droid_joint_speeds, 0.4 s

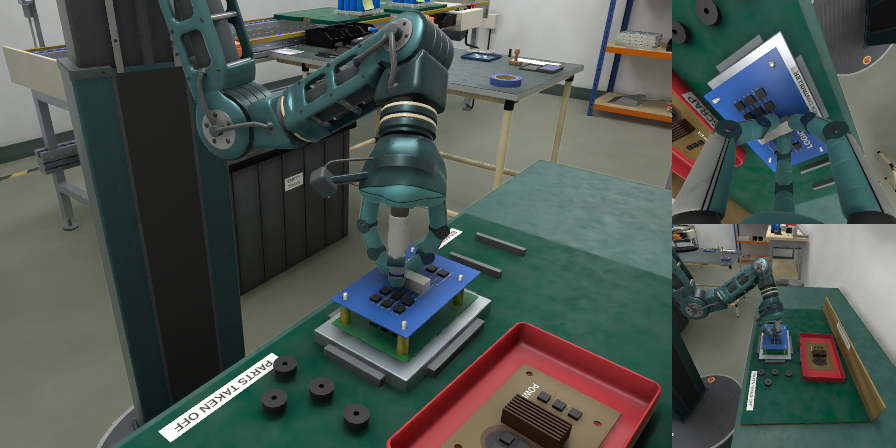R joints -30 10 112 -40 -105 -123, 419 120 89, 0 0 -100, -72 69 0, 14, tips 0 -16 152, 12 7 152, -14 8 151. Torso joints 705. Base. Camera 842 -242 428, -75 49 -46, 54 84 0

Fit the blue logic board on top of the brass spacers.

[0.00, -0.01, -0.03, 0.01, 0.03, 0.03, 1.00, 0.001, -0.017, 0.010, 0.024, 0.006, 0.016, -0.018, 0.011, 0.012, 0.000, 0.000, 0.000, 0.000]
